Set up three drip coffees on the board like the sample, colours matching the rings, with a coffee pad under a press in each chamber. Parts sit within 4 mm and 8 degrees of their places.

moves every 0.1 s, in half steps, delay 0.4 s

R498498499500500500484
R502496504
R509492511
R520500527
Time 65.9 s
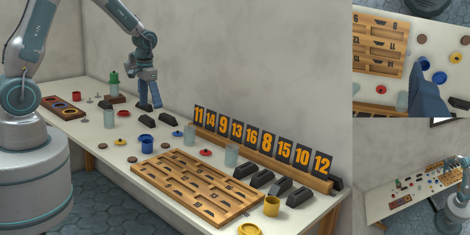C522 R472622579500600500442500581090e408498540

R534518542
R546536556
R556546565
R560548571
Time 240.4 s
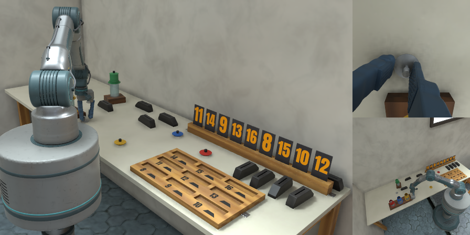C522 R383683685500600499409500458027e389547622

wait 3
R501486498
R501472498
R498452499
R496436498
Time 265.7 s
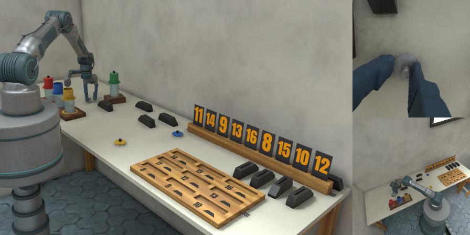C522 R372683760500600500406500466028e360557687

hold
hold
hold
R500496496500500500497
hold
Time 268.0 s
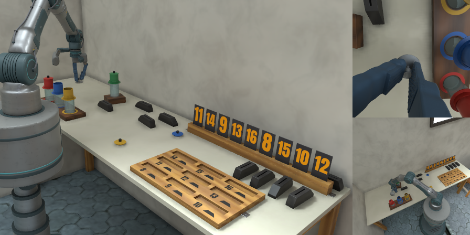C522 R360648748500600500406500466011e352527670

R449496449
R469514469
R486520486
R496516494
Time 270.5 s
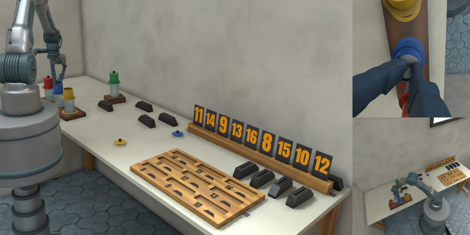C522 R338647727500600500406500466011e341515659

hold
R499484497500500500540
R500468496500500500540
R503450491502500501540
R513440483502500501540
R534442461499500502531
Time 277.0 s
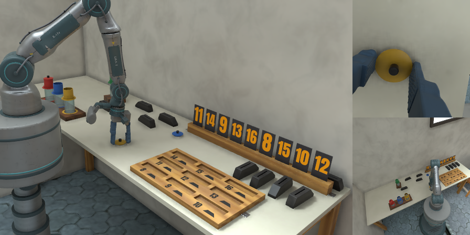C522 R433685620488599496407488466054e420528617

R492456504499500502500
R485444512
R468436532
R452434549
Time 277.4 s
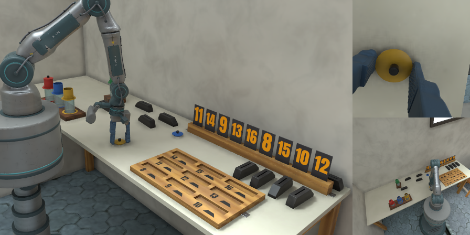C522 R432684620488599496407487466054e419527617

R439442562
R433454568
R430462572
R427466573
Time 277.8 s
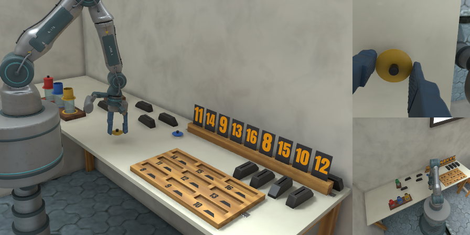C522 R428672625487599495407486466054e411519617

R425466572
R427468573
R429468573
R427468573
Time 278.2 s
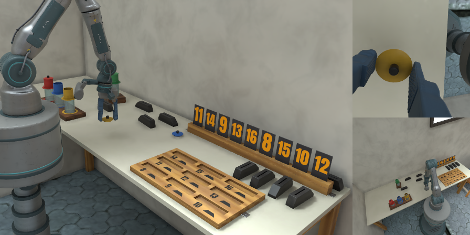C522 R414662639488599495407487466054e396510624

R427466573
R427466573
R429466573
R429466573
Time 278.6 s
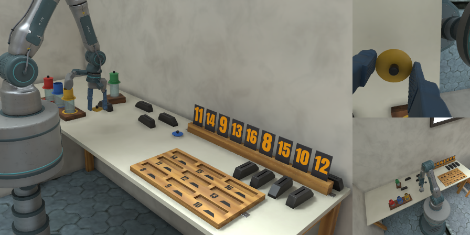C522 R399656655488599494407487466054e382505630

R429468573
R429468573
R429466573
R430466571
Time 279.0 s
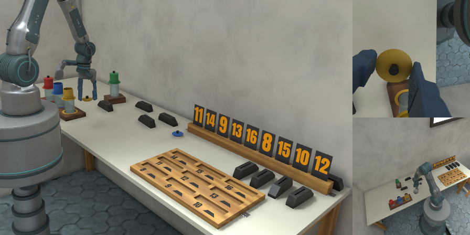C522 R384649670488599494407487466054e369502633

R430468571
R430472571
R439488564
R452506549
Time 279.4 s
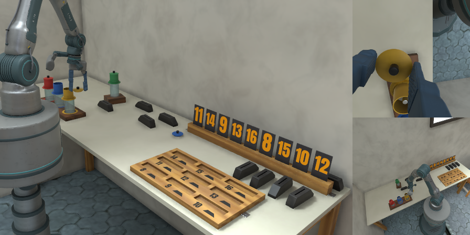C522 R369642686488599494407487466054e360501636

R472518528
R488522511
R498514499
R501504498501500503500
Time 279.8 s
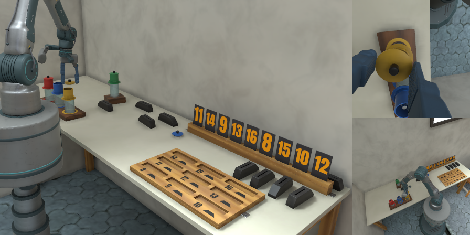C522 R356639700488599494407487466054e353503641

hold
R499498497502500501500
hold
hold
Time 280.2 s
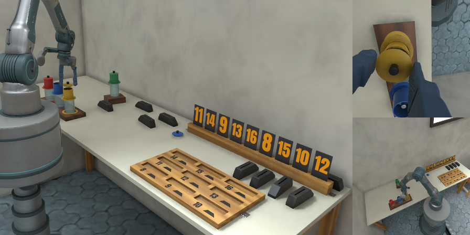C522 R353643703487599495407486466054e352505646

hold
hold
R501498496
hold
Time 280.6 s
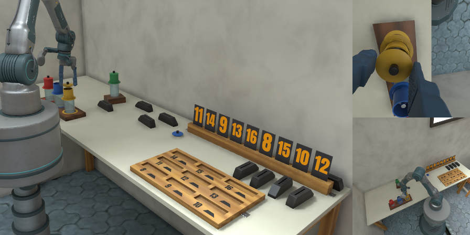C522 R353643703487599495407486466054e352505646

R501496496
R501496496
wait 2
R497506495
R494512492
R496516492
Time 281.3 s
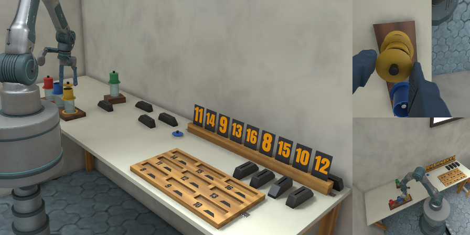C522 R353642703487599495407486466054e352505645

R499514496
R501510496
R504506495
hold
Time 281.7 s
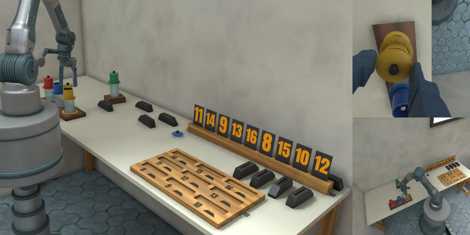C522 R353644702487599495407486466054e352506646

hold
hold
R499498497500500500512
hold
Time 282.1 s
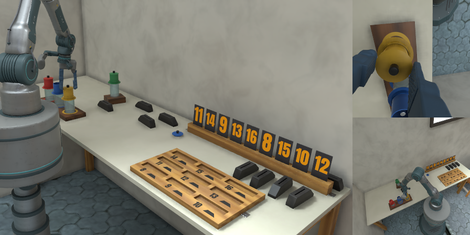C522 R353647702487599495407486466054e353507648

hold
hold
hold
hold
hold
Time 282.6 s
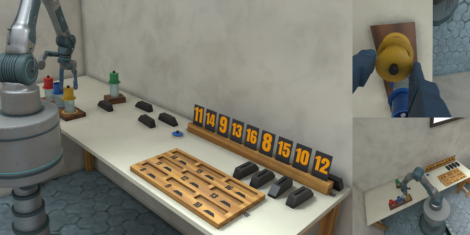C522 R353647702487599495407486466062e353507648

hold
R497474495
R498450493
R516434489500504500500
R544436483500510500500
R576460474500512500500
R596490465500514500500
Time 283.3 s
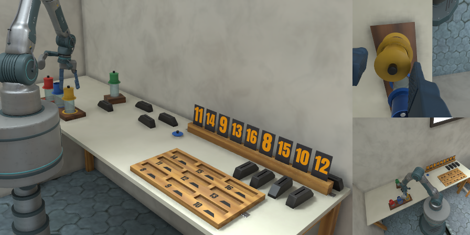C522 R353646702487599495407486466066e353506647

R605512464498514499500
R605522463499514498500
R605526465500514498500
R605526462500516498500
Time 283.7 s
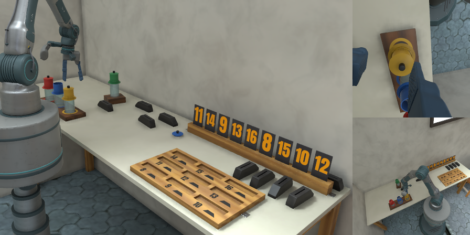C522 R362634698486599496405486471066e355501637

R607526464500516498500
R607526465500514498500
R606528464498514498500
R605528463498514498500
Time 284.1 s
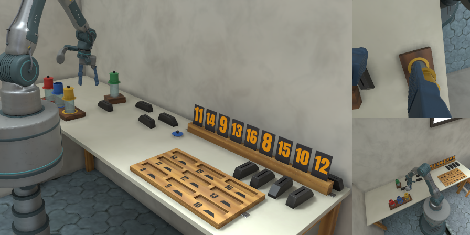C522 R384638691485599498403485481066e366503636

R606526462500514498500
R607526463500514496500
R608528463500516496500
R607528464500516498500
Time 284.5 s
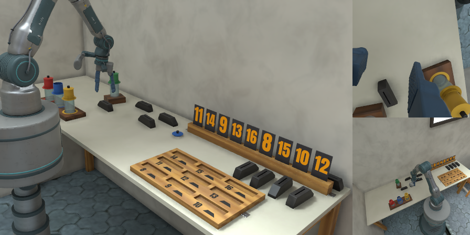C522 R407644684485599499401485492066e379507637

R606526465500514498500
R605526466500514498500
R604528465500514498500
R606528466500514498500
